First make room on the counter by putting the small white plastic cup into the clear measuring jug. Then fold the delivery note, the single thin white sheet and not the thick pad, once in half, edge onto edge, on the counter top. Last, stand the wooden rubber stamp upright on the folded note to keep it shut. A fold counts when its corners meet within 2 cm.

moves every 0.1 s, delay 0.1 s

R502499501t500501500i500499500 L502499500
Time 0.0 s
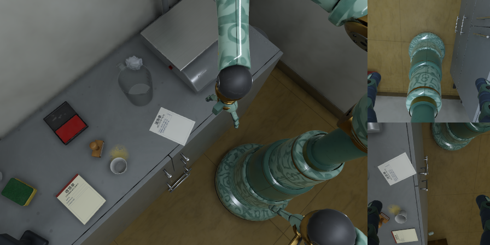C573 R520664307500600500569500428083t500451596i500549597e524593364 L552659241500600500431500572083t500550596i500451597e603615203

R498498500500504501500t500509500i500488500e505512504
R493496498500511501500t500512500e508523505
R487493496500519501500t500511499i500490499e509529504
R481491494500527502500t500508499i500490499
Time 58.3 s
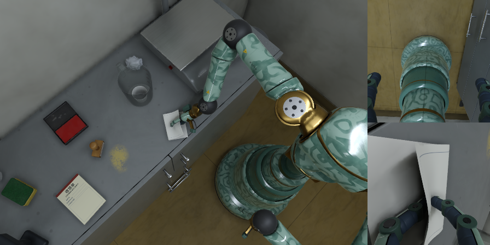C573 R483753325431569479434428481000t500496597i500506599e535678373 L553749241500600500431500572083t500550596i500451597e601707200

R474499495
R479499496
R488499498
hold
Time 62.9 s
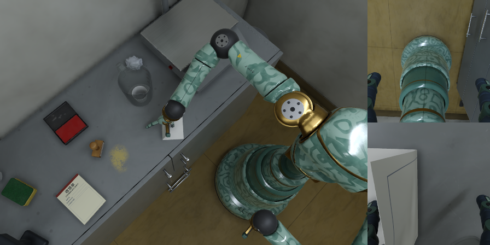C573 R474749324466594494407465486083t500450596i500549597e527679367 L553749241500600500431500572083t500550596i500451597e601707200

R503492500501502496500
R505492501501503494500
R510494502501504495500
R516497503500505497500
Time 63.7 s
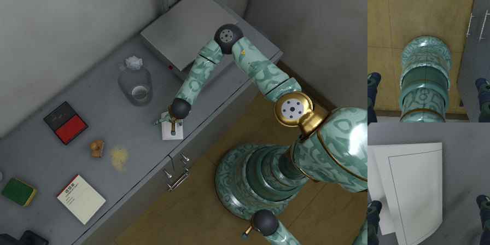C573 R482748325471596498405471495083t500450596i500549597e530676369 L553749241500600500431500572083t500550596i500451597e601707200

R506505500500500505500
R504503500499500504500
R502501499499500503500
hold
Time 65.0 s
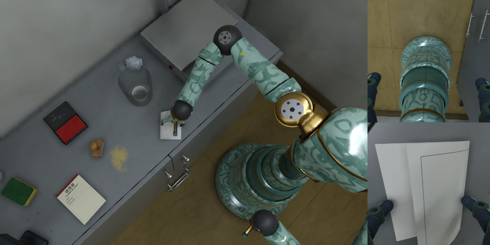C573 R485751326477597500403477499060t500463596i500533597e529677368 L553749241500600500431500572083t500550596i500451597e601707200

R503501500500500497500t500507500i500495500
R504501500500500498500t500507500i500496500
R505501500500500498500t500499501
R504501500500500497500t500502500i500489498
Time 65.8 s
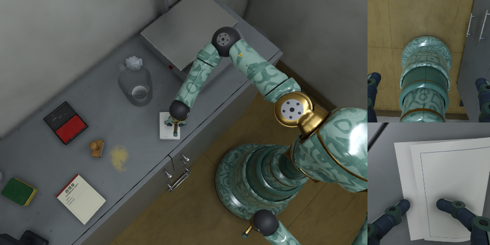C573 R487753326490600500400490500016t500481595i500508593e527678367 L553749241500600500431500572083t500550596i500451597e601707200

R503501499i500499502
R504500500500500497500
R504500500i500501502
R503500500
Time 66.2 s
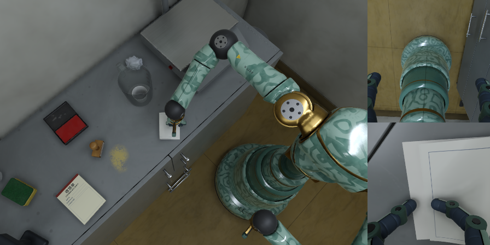C573 R488753326498600500400498499013t500484595i500507595e526679366 L553749241500600500431500572083t500550596i500451597e601707200

Rt500499501
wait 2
R502496500
R501491500
R499485500t500497501i500511501
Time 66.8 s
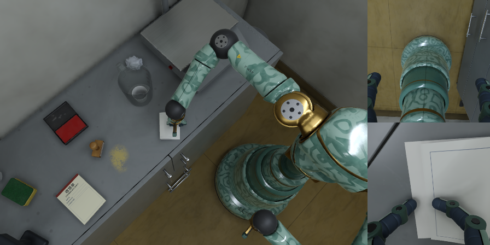C573 R488752326498600500400498499014t500483596i500508596e527678367 L553749241500600500431500572083t500550596i500451597e601707200

R498480500t500491501i500517501
R496476500t500492500
R495475500
R494477500
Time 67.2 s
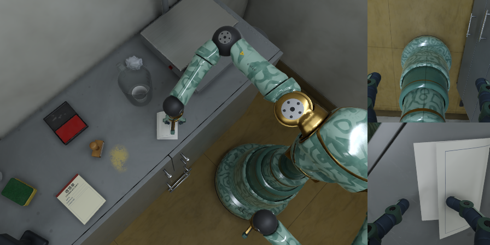C573 R486743326498600500400498500037t500475596i500523597e529677368 L553749241500600500431500572083t500550596i500451597e601707200

R495481500
R497489500
hold
hold
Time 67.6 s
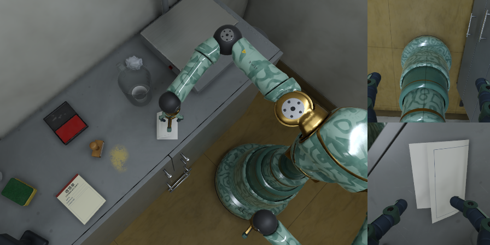C573 R484738326498600500400498500039t500475596i500525597e529676368 L553749241500600500431500572083t500550596i500451597e601707200

R502499500
R501499500500500501500
R497498499499503503500
R493497497498506504500
R487495495497510507500
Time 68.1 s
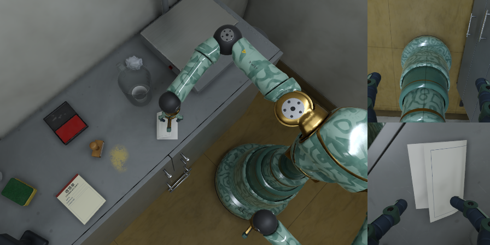C573 R483738326496600499400496502039t500475596i500525597e529676368 L553749241500600500431500572083t500550596i500451597e601707200

R483494494495513509500
R481494494494514510500
R480494493494515510500
R480494493493515510500
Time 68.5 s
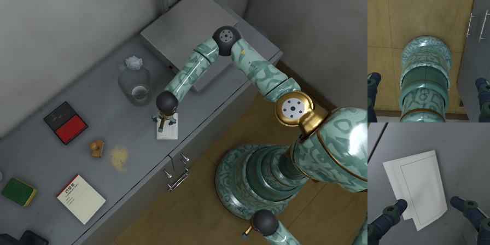C573 R475736323483598494404484522039t500475596i500525597e527677367 L553749241500600500431500572083t500550596i500451597e601707200

R480494493492514510500
R480493493492514510500
R480493493492514510500
R480494493491514509500
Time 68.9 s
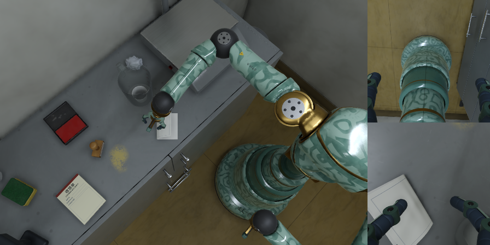C573 R466733320467594488414475544039t500475596i500525597e526678366 L553749241500600500431500572083t500550596i500451597e601707200

R480494493490513509500
R480494493490513509500
R481494493489513509500
R480494493489513508500
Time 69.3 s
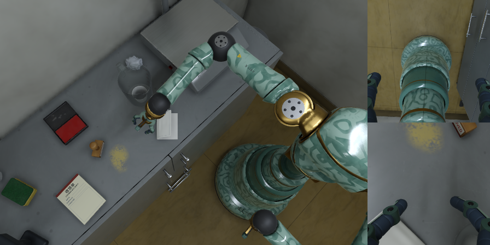C573 R456731317453586483428473563039t500475596i500525597e524680364 L553749241500600500431500572083t500550596i500451597e601707200

R480494494488512508500
R480494493488512508500
R481494494488512508500
R480494493487511508500
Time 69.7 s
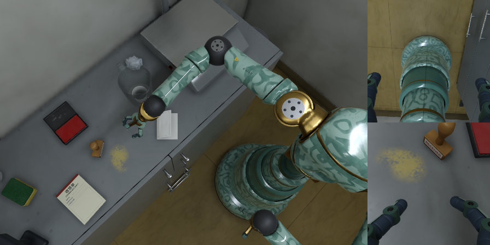C573 R448729314441578479441477578039t500475596i500525597e522681362 L553749241500600500431500572083t500550596i500451597e601707200

R480494493486510508500
R480495493486510507500
R480496493486510507500
R479500492487508506500e488505485
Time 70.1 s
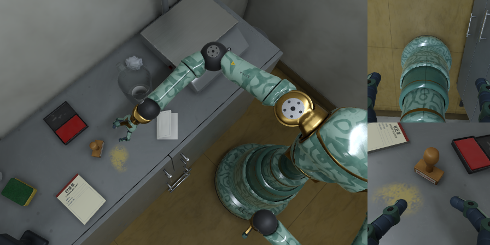C573 R439727311430566474457489589039t500475596i500525597e519684358 L553749241500600500431500572083t500550596i500451597e601707200

R479506492489506505500e488508481
R482511493494504504500
R488516495
R494509497
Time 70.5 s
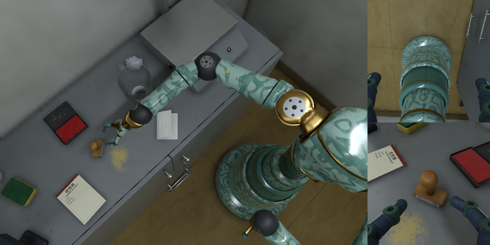C573 R429731307423557472466500594039t500475596i500525597e514688350 L553749241500600500431500572083t500550596i500451597e601707200

hold
R502499500
hold
R501500500
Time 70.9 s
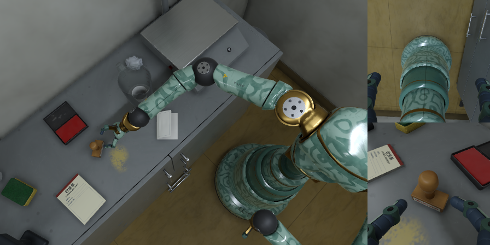C573 R427732307423557472466500594039t500475596i500525597e513689349 L553749241500600500431500572083t500550596i500451597e601707200

R496505498
R491512496
R487518495
R486520494
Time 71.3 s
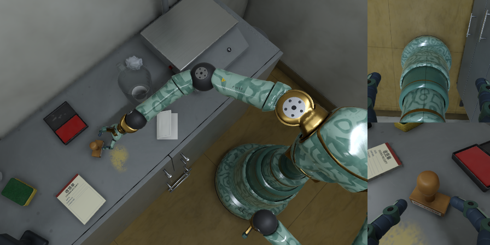C573 R424736306423557472466500594039t500475596i500525597e512691346 L553749241500600500431500572083t500550596i500451597e601707200

R489516495
R492511496
R494509497
R496508498
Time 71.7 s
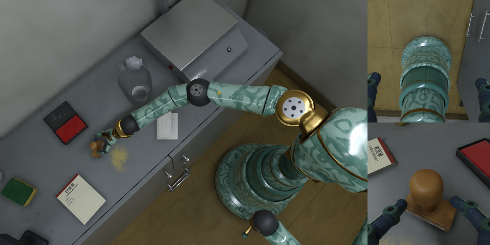C573 R418743304423557472466500594039t500475596i500525597e509696335 L553749241500600500431500572083t500550596i500451597e601707200

R499505499
hold
hold
hold
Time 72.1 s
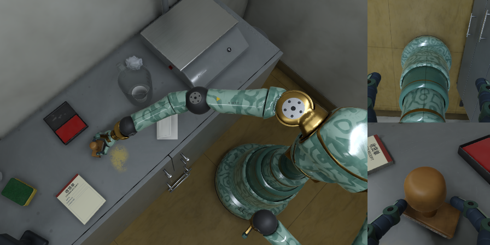C573 R417746303423557472466500594039t500475596i500525597e508699330 L553749241500600500431500572083t500550596i500451597e601707200

hold
Rt500505500i500495500
hold
Rt500505500i500495500
Rt500505500i500495500
Rt500505500i500495500
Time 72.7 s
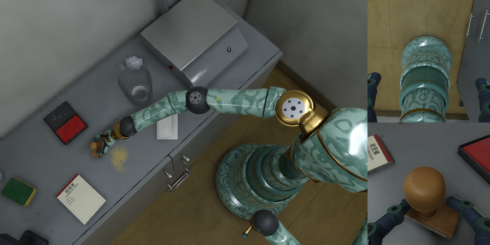C573 R417746303423557472466500594031t500479596i500521597e508699330 L553749241500600500431500572083t500550596i500451597e601707200

Rt500505500i500495500
Rt500505500i500495500
Rt500505500i500495500
Rt500504500i500495500
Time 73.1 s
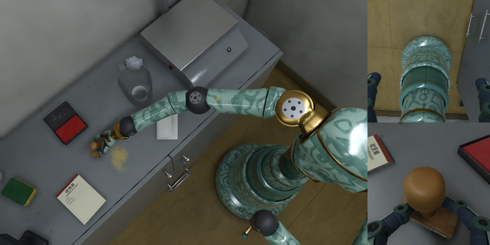C573 R417746303423557472466500594017t500486596i500514597e508699330 L553749241500600500431500572083t500550596i500451597e601707200

Rt500505500i500495500
Rt500502500i500498500
Rt500505498i500491496
Rt500510495i500483492
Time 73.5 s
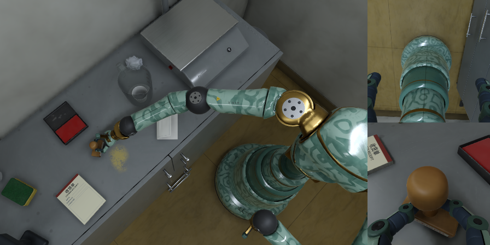C573 R417746303423557472466500594013t500489597i500512598e508699330 L553749241500600500431500572083t500550596i500451597e601707200

Rt500513493i500479489
hold
Rt500513494
R503496499
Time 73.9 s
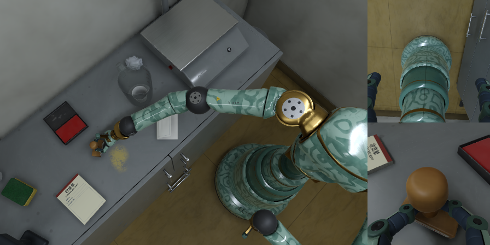C573 R417746303423557472466500594010t500490596i500511596e508699330 L553749241500600500431500572083t500550596i500451597e601707200

R503486499
R504475500e498482513
R512468504500499500500e502475527
R522467508500498500500
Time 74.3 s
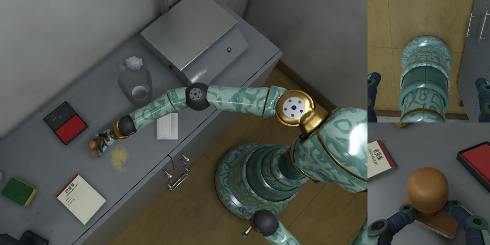C573 R418739303423557472466500594010t500490596i500511596e509692337 L553749241500600500431500572083t500550596i500451597e601707200

R535475513500497500500
R545485517500496500500
R550489518500496500500
R551491518500495500500
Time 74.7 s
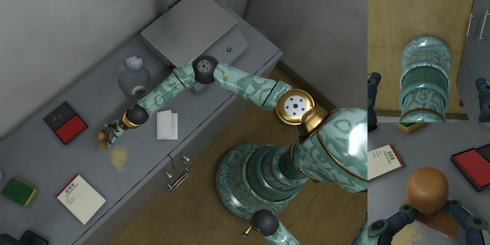C573 R430731309424557469462500593010t500490596i500511596e515686352 L553749241500600500431500572083t500550596i500451597e601707200

R551491518500495500500
R550491518499495500500
R550491518499496500500
R550492518500496500500
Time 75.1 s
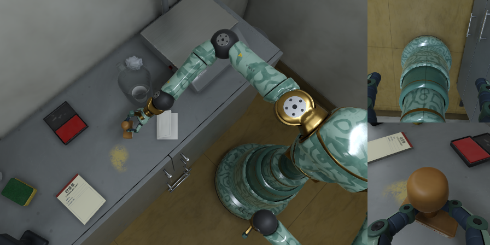C573 R450727317426557464456500590010t500490596i500511596e529679369 L553749241500600500431500572083t500550596i500451597e601707200

R548492518500495500500
R544493516500495500500
R534500511
R522506505
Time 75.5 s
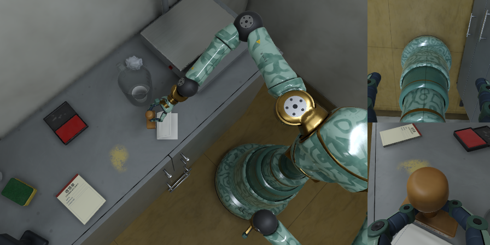C573 R472724326428557459450500587010t500490596i500511596e548672379 L553749241500600500431500572083t500550596i500451597e601707200

R511506501
hold
hold
hold
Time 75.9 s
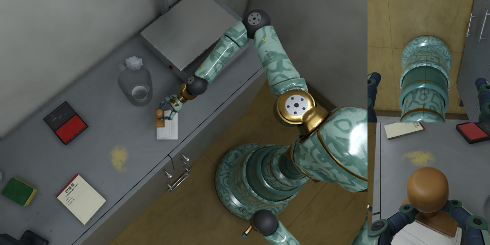C573 R476726326429557459450500587010t500490596i500511596e550674380 L553749241500600500431500572083t500550596i500451597e601707200

R505509501
R509519501
R512523501e507526503
R513523500e509528503
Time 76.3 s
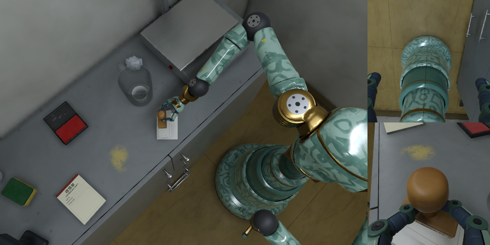C573 R478732327429557459450500587010t500490596i500511596e551677381 L553749241500600500431500572083t500550596i500451597e601707200

R512522499e508525501 Le499502501
R510520499e506520500
R508517500
R506514500
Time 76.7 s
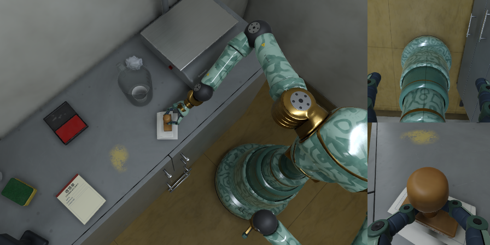C573 R482742327429557459450500587010t500490596i500511596e556689382 L553749241500600500431500572083t500550596i500451597e601707200

R504511500
R503508500
R502504500
hold
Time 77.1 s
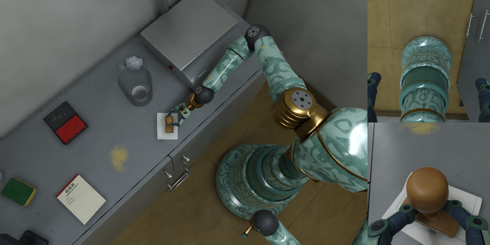C573 R483746326429557459450500587010t500490596i500511596e556693381 L553749241500600500431500572083t500550596i500451597e601707200

hold
Rt500507498i500489496
Rt500501500i500499500
Rt500498500i500502500
Rt500496500i500504500
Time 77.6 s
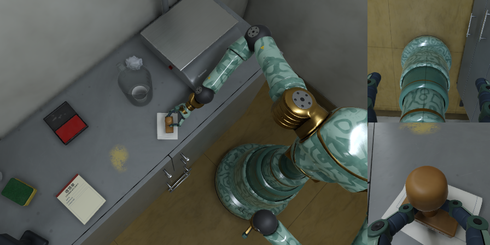C573 R483746326429557459450500587012t500489596i500512597e556693381 L553749241500600500431500572083t500550596i500451597e601707201

Rt500490500i500510500
Rt500486500i500514500
Ri500511500
hold
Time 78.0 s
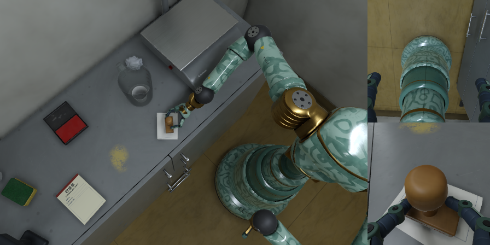C573 R483746326429557459450500587038t500475597i500524597e556693381 L553749241500600500431500572083t500550596i500451597e601707200

Rt500498500
hold
R504495502
R509487504
R515479507
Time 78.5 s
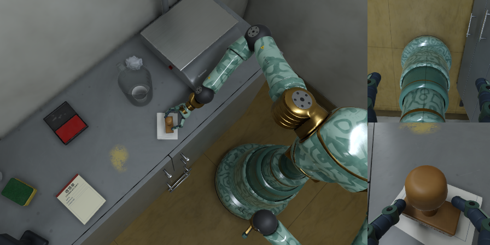C573 R484745327429557459450500587042t500473596i500526597e558691382 L553749241500600500431500572083t500550596i500451597e601707200

R519474509
R521470509
R523467507
R525466505
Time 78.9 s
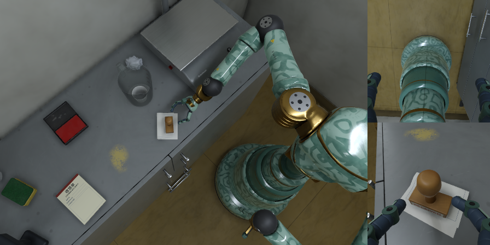C573 R491733331429557459450500587042t500473596i500526597e567679384 L553749241500600500431500572083t500550596i500451597e601707200

R526465504
R523469503
R516477503
R509486502
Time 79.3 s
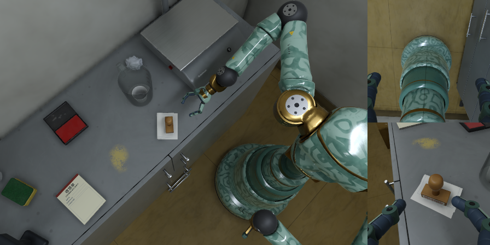C573 R500721332429557459450500587042t500473596i500526597e576668383 L553749241500600500431500572083t500550596i500451597e601707200

R504494501
hold
hold
hold
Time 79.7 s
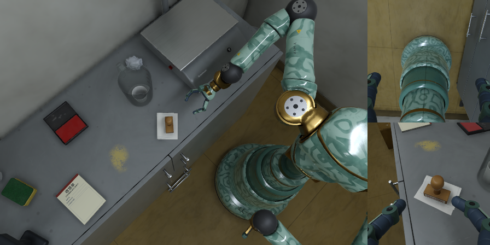C573 R502718333429557459450500587042t500473596i500526597e579663382 L553749241500600500431500572083t500550596i500451597e601707201

hold
hold
hold
hold
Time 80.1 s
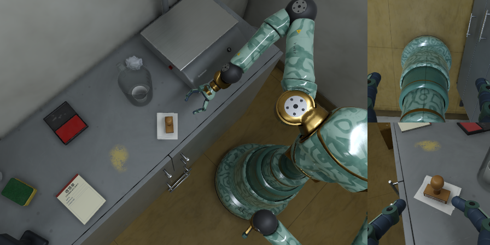C573 R502718333429557459450500587042t500473596i500526597e579664382 L553749241500600500431500572083t500550596i500451597e601707201

hold
hold
hold
hold
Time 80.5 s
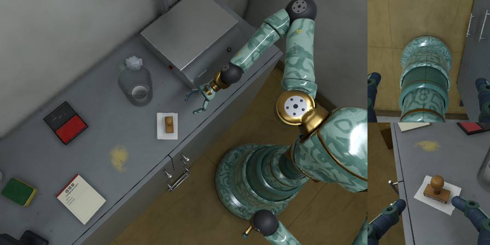C573 R502718333429557459450500587042t500473596i500526597e579664382 L553749241500600500431500572083t500550596i500451597e601707201

done
